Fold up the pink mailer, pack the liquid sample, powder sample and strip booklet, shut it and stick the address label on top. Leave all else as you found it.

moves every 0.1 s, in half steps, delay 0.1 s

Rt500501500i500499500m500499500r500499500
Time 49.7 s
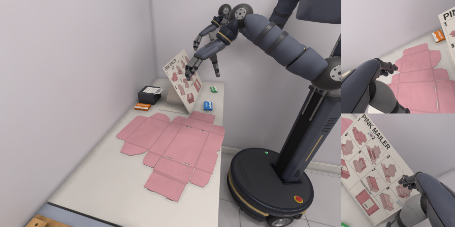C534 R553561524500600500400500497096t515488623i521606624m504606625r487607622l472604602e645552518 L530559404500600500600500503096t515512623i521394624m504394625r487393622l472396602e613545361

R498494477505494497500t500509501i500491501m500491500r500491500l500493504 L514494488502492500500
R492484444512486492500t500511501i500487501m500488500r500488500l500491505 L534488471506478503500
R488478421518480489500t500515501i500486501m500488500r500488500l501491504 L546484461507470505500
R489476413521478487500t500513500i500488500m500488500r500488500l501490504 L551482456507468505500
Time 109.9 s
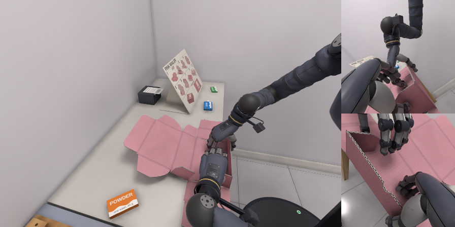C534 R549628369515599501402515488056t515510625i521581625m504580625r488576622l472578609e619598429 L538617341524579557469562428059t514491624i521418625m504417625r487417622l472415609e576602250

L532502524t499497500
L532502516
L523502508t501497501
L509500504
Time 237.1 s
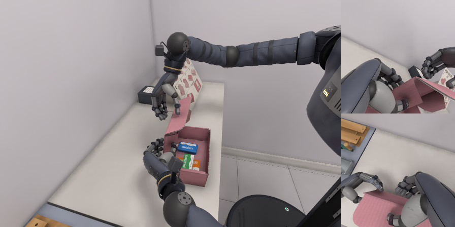C534 R495576364529580447416548526048t515515624i521578625m504578625r488579621l473581609e562551432 L490595346529514595595500470045t515490624i521430626m504429625r485428622l472432610e560594241

R500500500498500498500 L485502459500502500500t499500501i500496500r502497500l500491499
R507502497497500491500 L474508477496514501500t500493501i500498500m500498501
R513504496496500487500 L468516496493526503500t500491500r500499500
R523504494500500502500 L464518508493532505500t500491500
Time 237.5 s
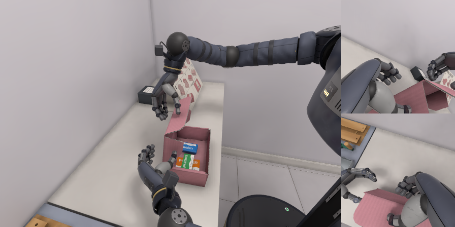C534 R497576363532578446418551525048t515515624i521578625m504578625r488579621l473581609e562551432 L486596339535516592593500464056t515492625i521422626m504421625r488421621l472420609e557593243

R536504490505500519500 L464520510493534505500
R541504489508500524500e525506533 L465524514493534505500
R534506490506500521500 L464534518491532504500
R528506491507500519500 L464554530493524503500
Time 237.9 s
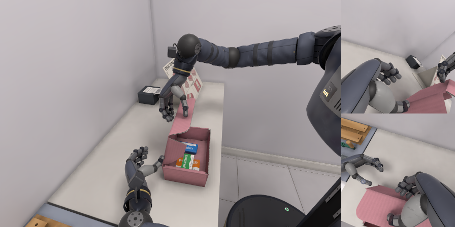C534 R503577361523583449412540527048t515515624i521578625m504578625r488579621l473581609e566553438 L479601341556522580581501442048t515485625i521422626m504422625r488421621l472419609e542589258

R526510490507500519500 L468572543496514501500
R528510493505498519500t500500501 L487572559
R528510493505498519500 L504558570496498501500
R530510491505500519500 L519538577498498502500
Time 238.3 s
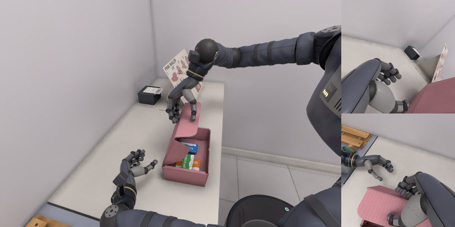C534 R509579360510587453407526528048t515515624i521578625m504578625r488579621l473581609e570556441 L475615352564524573576500435048t515485625i521422626m504422625r488421621l472419609e535585278

R528512491507500519500 L528520580
R526516490507500518500 L534514583500500500500
R524516492507500519500 L535510579e513512529
R524516492507500519500r499499501 L532506548e515516505
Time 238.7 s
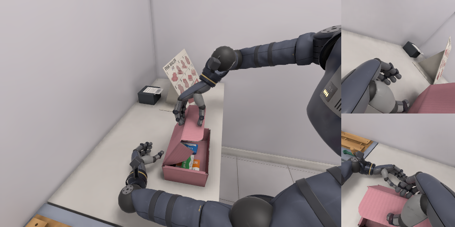C534 R514582358497590457405511529048t515515625i521578625m504578625r488579621l473581609e573559443 L481620370564524573576500434048t515485625i521422626m504422625r488421621l472419609e537588286

R526518492505500519500 L528502515e517520483
R524518490505500519500t499500499 L516502499e513516482
R522520492507500519500
R521522494507500518500t500500499 L500500500
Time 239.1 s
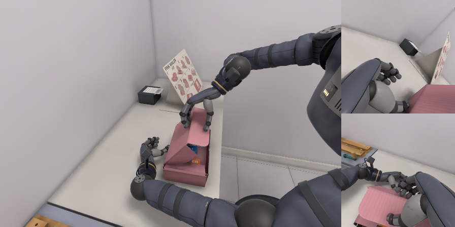C534 R519586357483590461404495529048t515515624i521578625m504578625r487579622l473581609e576563444 L486620374563524573576500435048t515485625i521422626m504422625r488421621l472419609e540591284

R523524494507500519500
R526530492508500524500r500499499
R528536491508500526500r501499499e519534497
R519524493505500517500t500501500
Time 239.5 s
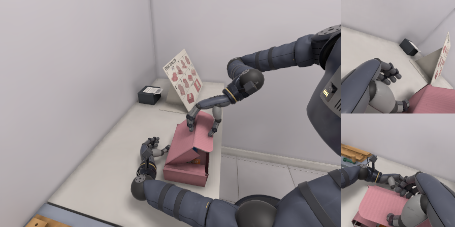C534 R523591356468588466407477528049t515515624i521578625m504578626r487579622l473581609e579569443 L486620374563524574576500435048t515485625i521422626m504422625r488421621l472419609e540591284

R507510497501500506500
Rt499501501r500498500
hold
L497498493500500502500t500504500i500496500m500496500r500495500l500496500
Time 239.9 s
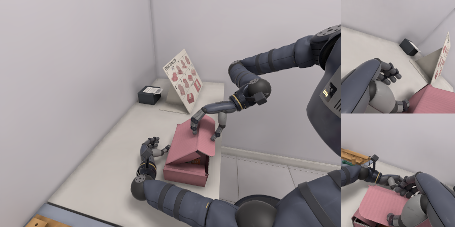C534 R525592355463587467408472528048t515515624i521578625m504578626r488580621l473581609e580570443 L486620374563524574576500435048t515485625i521422626m504422625r488421621l472419609e540591284

L475490469502500513500t500508500i500492500m500492500r500492500l501494501
Rr500497500 L453482445504498525500
L460478440507498532500r500496500
L479478445506498534500l500498499
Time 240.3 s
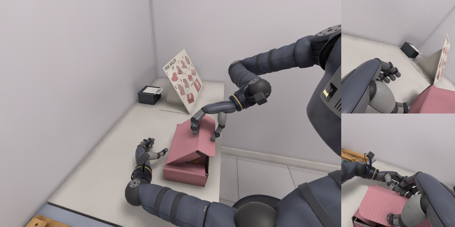C534 R525592355464587467408472528048t515515625i521578625m504578626r488579621l473581609e580570443 L479618366559531575576511436062t515492625i521415626m504414625r488414621l473413610e538589280

L493478450506498536500
Rt500501499 L497478451506498536500
L496478453506498534500
Rr500497501 L496478455506500534500l499498499
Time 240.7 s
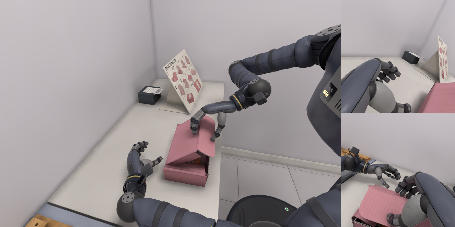C534 R525593355464587467408472527048t515515624i521578625m504578626r487579621l473581609e580570443 L477614355548542577571533438064t515493625i521414626m504414625r488413621l474414610e542592271

L498478455506500534500
L498478455508498534500e517504464
Rt501501500r500498500 L503482458508498534500l499497499
L507484461506498536500l499497499
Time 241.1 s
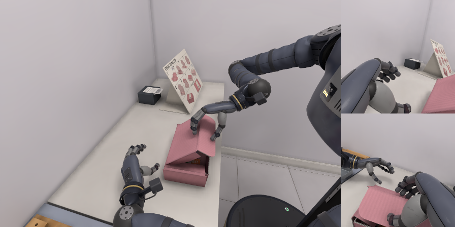C534 R525592355464587467408472527048t515515624i521578625m504578626r487578622l473581609e580570443 L476609345535549580560553440064t515493625i521414626m504414625r488413621l474416610e545593263

L512486466506498536500
L519488473506498534500l499497499
Rt500501501r500499499 L526492480506500534500
L531494483506500534500l500497499
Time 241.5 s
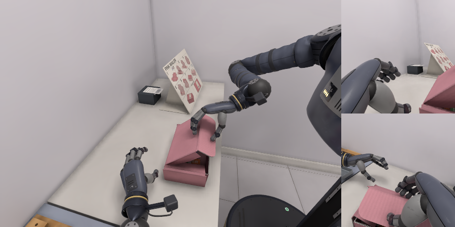C534 R525593355464587467408472527048t515516624i521578625m504578626r487578622l473581609e580570443 L479606339520553582545570444064t515493625i521414626m504414625r488413621l474416611e552597258

L535496486506498534500
L535498486508498536500
L535496488508498536500l499497499
L537496488506498534500
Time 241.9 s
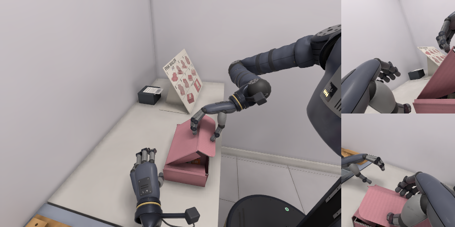C534 R525593355464587467408472527047t515516625i521578625m504578626r487579621l473581609e580570443 L486606335504553585525582448064t515493625i521414626m504414625r488413621l474417611e561602256

Rr501499500 L537498488506500534500e539514489
Rt500500499 L537500488506500534500
L534500490506498534500
Rt499499499 L534502494506498534500
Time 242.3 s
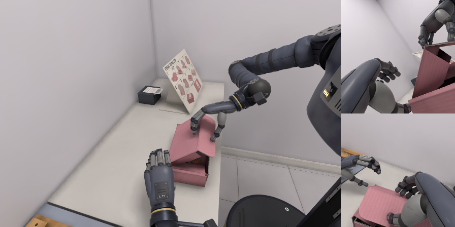C534 R525593355464587467408472527048t515516624i521578625m504578626r488579621l473581609e580570443 L493605333490548587503587452064t515493625i521414626m504414625r488413621l474417611e570605254

L529514507506500525500
Rr500499500 L519526518504502513500
L509526518501500504500
Rr499499501 L503520509
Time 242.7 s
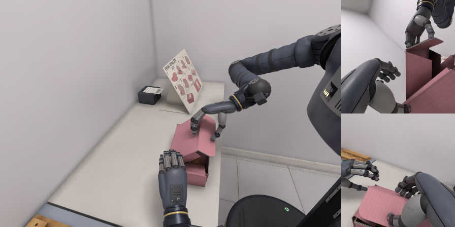C534 R525593355464587467408472528048t515515624i521578625m504578626r488579621l473581609e580570443 L498608335482543588489588455064t515493625i521414626m504414625r488413621l474417611e575608257

Rt499500501 L502512502
hold
Rr500499500
hold
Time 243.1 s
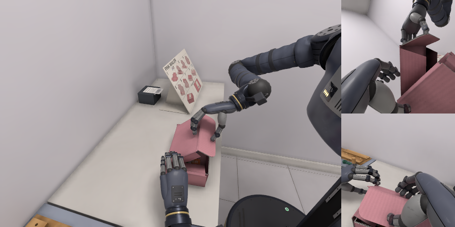C534 R525593355464587467408472527048t515515625i521578625m504578626r487579622l473581609e580570443 L498610335482543588490588454064t515493625i521414626m504414625r488413621l474417611e575608258

Rt500505500i500496500m500495500l500496500 L500500500500502500500
R498500500t500513500i500488501m500488500l500489500 L500502502504504499500
R498496502m500488500l500489500 L499502506509504497500
R496488501t500513499i500487500m500501499l500489500
R497482506t500505498i500497498m500497498r500499499l500495500 L500500502
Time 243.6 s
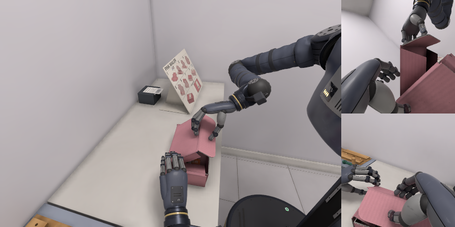C534 R524592355464587467408472528029t515525625i521568626m504571627r487578622l473570609e579569443 L498611336484540590489590458064t515493625i521414626m504414625r488413621l474417611e574609260

R499470518502492502500t500507498i500496499m500495499r500498499l500499500
R498464534506482503500i500498499m500493499l500499500
R497476548508474503500
R499492553509468504500t500503499i500498499m500497499
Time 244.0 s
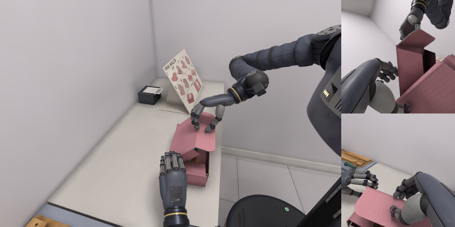C534 R524586360466588466406470518017t515533623i521562625m504566625r487576621l473567609e585562452 L498610336484540590489590458065t515493625i521413625m504414625r488413621l474417611e574609260

R501500553511464504500t500504499i500498499m500498500l500499500e568446561
R501500551512464502500t500504499i500498500r500499500
R501500551510466502500t500504499i500498500m500499500
R501500551509464504500t500504499i500497500m500498500l500499500
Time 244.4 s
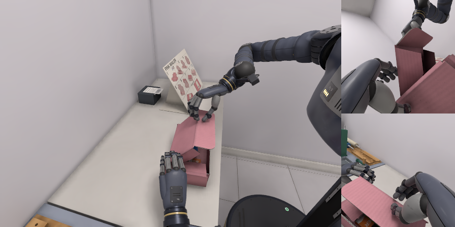C534 R524586371473590466406468491010t516537622i521560624m504564624r487576621l473566609e599551464 L498610336484540590490590458065t515493625i521413625m504414625r488413621l474417611e574609260

R501500551509466504500t500505499i500496499m500497500r500499500
R500498533506478503500t500505499i500496499r500499500 Li500502500
R500498510t500505499i500496499m500497499r500499500l500499500
Rt499489504i500505502m500501501 Li501503500
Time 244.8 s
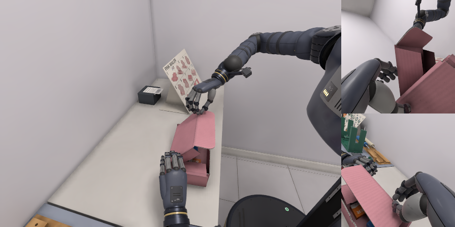C534 R524585380477591465410467471001t516543621i521556623m504561624r487575621l473566609e606544468 L498610336484540590490590458065t515493625i520412625m504414625r488413621l474417611e574609260

R500500500t500494502i500503501m500500501r500492500l500498500
R501500506502496500500t499492503i500504502m500502501r500496500
R501502516504488501500t499494502m500499500r500488500
R501504529508478501500t498493502 L500502500
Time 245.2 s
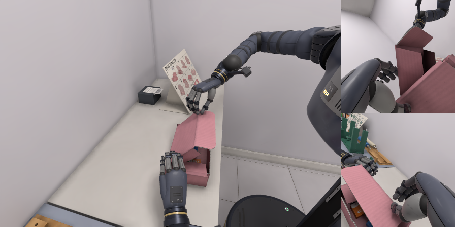C534 R525585380478591466411467468008t516537623i521560625m504562625r487569621l473564609e607542468 L498610336484540590490590458064t515493625i521413625m504414625r488413621l474417611e574609260

R501506541509470504500 Li500503500
R502508543507470507500t497494501r500498500e517448507
R503512539504474509500t497493501e517464507
R503514537504476509500t496493501e518500503
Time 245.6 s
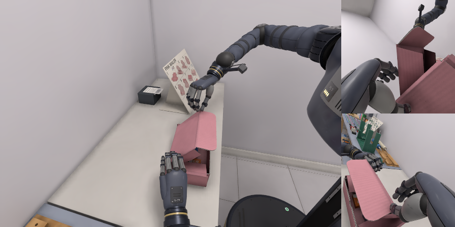C534 R525586388481592467421465449011t516534624i521560626m504561625r487561621l473564609e611533470 L498611336484540590489590458064t515493625i521414625m504414625r488413621l474417611e574608260

R505516531502474513500t499499500e530540505
R511520528499472516500t501503500 L500500500i500502500
R516528525496470520500
R518534522494472523500i500498499 Li500501500
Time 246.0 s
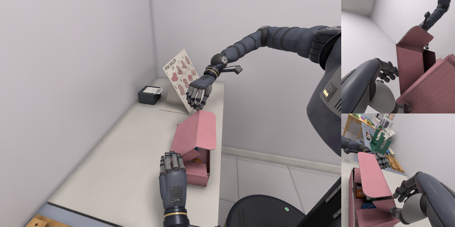C534 R527590395479591463436459435015t514532625i521561626m504561625r487561621l473563609e617543470 L498611336484540590490590458064t515493625i521415625m504414625r488413621l474417611e574609260

R517536517491474527500 Li501500500
R518538513489476528500 Li500499500
R519540509487478528500i500501500e523564486
R517542507487478528500e522572480
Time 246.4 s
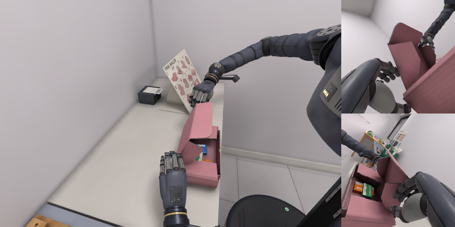C534 R530598398470582452459443429012t515533625i521560625m504560625r487561621l473563609e624555469 L498611336484540590490590458064t515493625i521414625m504414625r488413621l474417611e574609260

R516546503488484530500e523574476
R515550497492492533500e525570472
R511548486496504532500e534568470
R504542476499516528500e543568463
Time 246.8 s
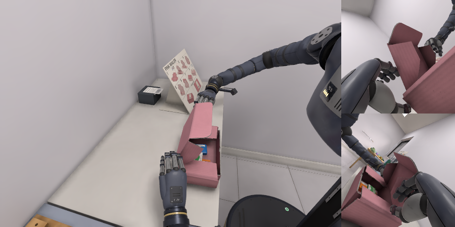C534 R533607398457570443480431431013t515533625i521561625m504560625r487561621l473563609e630571463 L498611336484540590490590458064t515493625i521414625m504414625r488413621l474417611e574609260

R501536472502520523500e542564461 L502500500502500500500i501499500
R499528473501516516500e531554461 L502502502506500499500
R496524475500510510500t501495501e516542468 L501504504507500497500
R494520479t502490503e504530478 L499504506506500499500
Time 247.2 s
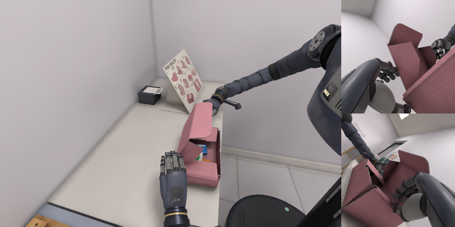C534 R533612393439561449483428433003t513542622i521561625m504560625r487561621l473563609e637582455 L498611336485538591490591461065t514494624i521414625m504414625r488413621l474417611e574609261

R493516484t503486504e496518487 L499502506504500499500
Rt504483505e493512493 Lt502499500
R496514491t506481505 Lt503498500
Rt507480505 Lt503497500
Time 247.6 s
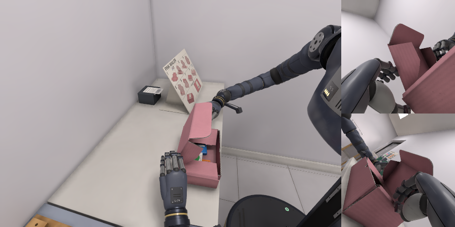C534 R532613391438560450483428433003t511543621i521561625m504560625r487561621l473563609e637584454 L498611337485536592491592462066t513494624i521413625m504414625r488413621l474417611e574609262

R497514493t508476505i500502500m500502500r500502500l500502500 L502502502t503497500
R501498494503498496500t510465504i500510500m500510500r500510500l500509500e498498502 L505498485500496502500t503497500
R505474497507496495500t511453501i500518500m500513500r500516500l499515500e500482512 L509492461495492505500
R517476495515496495500t513444496i500522500m500523500r500521500l499520500e504464525 L539488454491490506500t503498500
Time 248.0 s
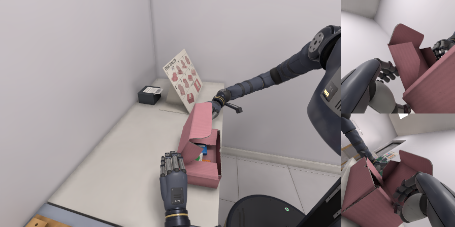C534 R532611391438561451484429432019t512533623i521567625m504566625r487567621l473569610e637582455 L499610334482536591491592462064t516492624i521413625m504414625r488413621l474417611e577609259

R534496490522496492500t513453494i500516500r500516500l500515500 L575490465486490508500t499500500
R538516482526498488500t515469493r500510500 L595492478482490509500t499501500i499500500
R526510482530500491500t499509502l501503500 L596492487478492510500t498501500
R512514480530498491500t494520505l500502499 L576496497474496510500
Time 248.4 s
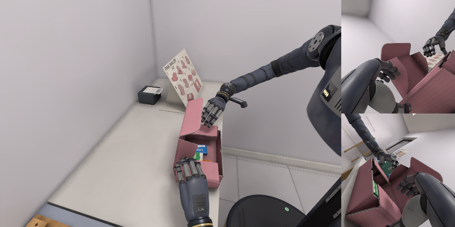C534 R538610389443572462481443420091t525480619i521586625m504586625r487586622l473587610e636571462 L515609327473546585489586450064t516492624i521413625m504414625r488413621l474417611e598608247

R500516478530498489500t493522505 L547500508468498508500e525474450
R493516481528498489500t496513502 L527504517466500508500e495474450
R490516488526498488500t496508500l500501500 L521506520466502508500
R490518490524498490500t497505500 L517506521466502508500
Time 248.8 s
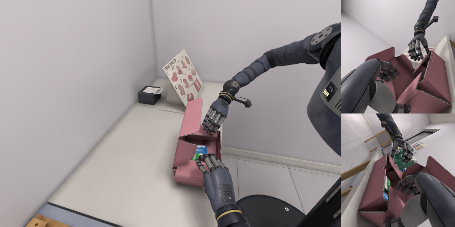C534 R538614385449583478479463409068t517504625i521586625m504586625r487587622l473589609e625563466 L524610329468563571484570431064t515493624i521413625m504414625r488413621l474417611e599602237

R489516494519500493500t498501500e464500496 L513508521466502508500
R492512499513502496500t500503500i500496500m500499500r500494500l500493500 L507512519464502506500
Rt500501500i500498500m500500501r501500500l500499500 L498516520465502504500t502498501
Ri501498500m500500501r500501500l500502500 L494520521465500504500
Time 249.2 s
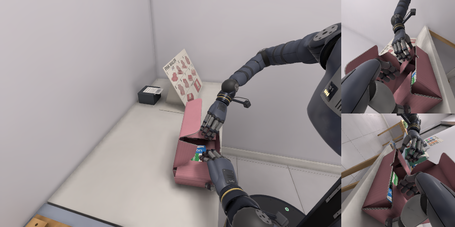C534 R537616384452587488478475406065t515507624i520588625m504586625r487584622l473585609e620563465 L526613332466578552480548415066t514494624i521413625m504414625r488413621l474417611e589599233

Ri501498500m500501500 L494520521466500506500
Ri501497501l500501500 L496514513477502504500
Ri501496501 L497506506489502502500t500498500i500502500m500501500r500504500l498497498
Ri501495501 Lt500495500i500506501m500502500r500506500l498500498
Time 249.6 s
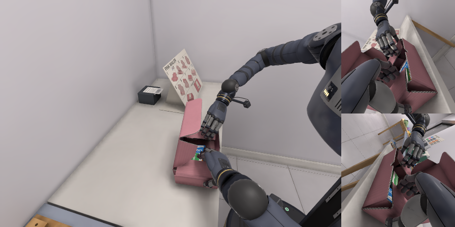C534 R537616385452587488478475406066t515507624i521589625m504587625r487587622l473589609e620563465 L525616335463586536478530407066t516493625i521411625m504414625r488413621l474417611e582600236

Lt500491500i500508501m500503500r500503500l499495499
Ri501495500 Lt500492500r500503500l499501498
Ri500495500 Lt500494500i500507500r500502500l500502499
Ri500494500 Lt499497500m500501500r500503500l500505499
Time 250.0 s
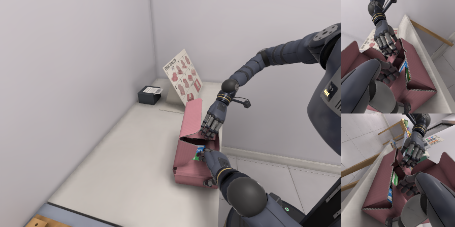C534 R537616384452587488478475406065t515507624i521588625m504587625r487587622l473589609e620563465 L525616335463586536478529407060t516490625i521413626m504417625r488418621l473416610e582600236

R500506502t500502500i500495500m500498500r500498500 Lt499498500i500505500
R494512499505498497500t500505500i500494500m500495500r500495500l500497500 L498510502492498499500t500489499i500510499m500503499
R484518497508494491500l500497500 L493520503482496497500t501476497i500516499m500506499
R482522497508494489500t500499500m500495500r500495500l499499499 L491524503478498496500t502470494i500522498m500508499
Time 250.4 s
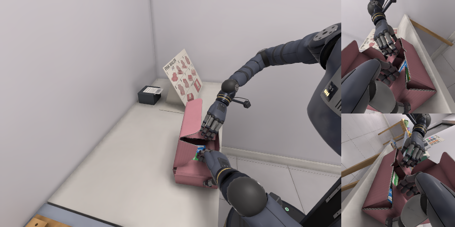C534 R536617384453588489479477405062t515508624i521588625m504584625r487583622l473585610e618564465 L525617336463587533479527406057t515487625i520412625m504418625r488421622l473419609e580600238

R482522501508496489500t500499500m500495500r500495500l499502499 L487524502483500495500i500524498m500508499
R487522504510498490500i500499500m500495500r500495500l499503498 L489518506489500494500t504475492i500524495m500512498r500507500l500507500
R491522506510500490500t501510500i500497500m500499500r500499500l499498498 L491514503489500494500t503480493i500520495m500512498r500512500l500511500
R492524511508500489500t501510500i500496500 L490518500489502494500t503480494l500510500
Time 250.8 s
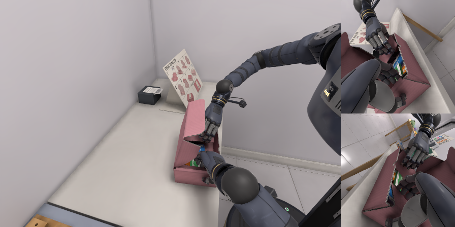C534 R534619383459591492481483403063t515506624i521586625m504582625r487578622l474582611e613565463 L524619335466591523480517403028t515471622i520426625m504429623r488424622l473423609e576601241

R490528512508500489500 L488524500489502494500t503478493i500520496r500506500
R490532512 L486530498l499500500
R491536515509502494500l500501500 L487532494490500498500t502477492i500516497l500501500
R493540515511502494500 L489530496490500498500t502478492i500516496m500507500r500504500l500504500
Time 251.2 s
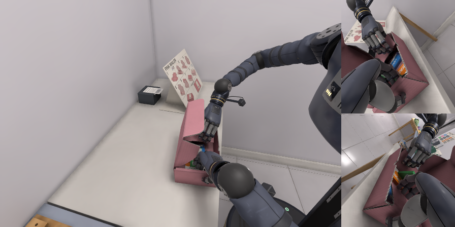C534 R534619384462592493481485403062t515510624i520588625m503584624r487579622l473581609e611565463 L523620335468593520479513403021t516468622i521431624m504433623r488433622l473430609e574600241

R493542517512502492500 L489534496
R493544519512502492500 L487536494491498496500
R493548519514502490500 L487540492488498498500
R492548521 L486542489
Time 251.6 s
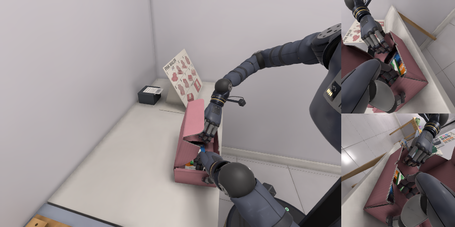C534 R534619384461592495481486403062t515512624i520590624m503586623r487579622l473581609e611565463 L524620334467593518480511403020t515467622i521431625m503432624r488436622l473434609e573600241

R494550523 L486542487491500496500
R493550525 L484544485m501508498r500504499
R493550525 L484544485
L484544485
